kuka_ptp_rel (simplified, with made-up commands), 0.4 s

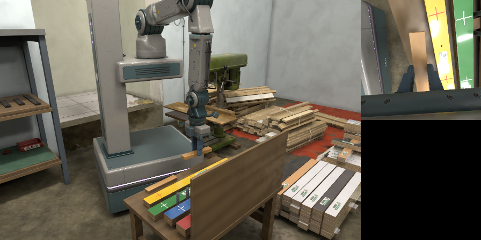R joints 82 74 -1 110 -11 -4 -80, 107 -391 354, 0 -1 -100, 15 -99 1, 24. Torso joints 310. Base. Camera -356 -1255 831, 39 86 -33, 91 -42 -1

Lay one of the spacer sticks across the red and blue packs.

PTP_REL {A1 -2.03, A2 -0.21, A3 0.28, A4 -5.99, A5 8.89, A6 6.21, A7 9.75}
GRIP(0.0)
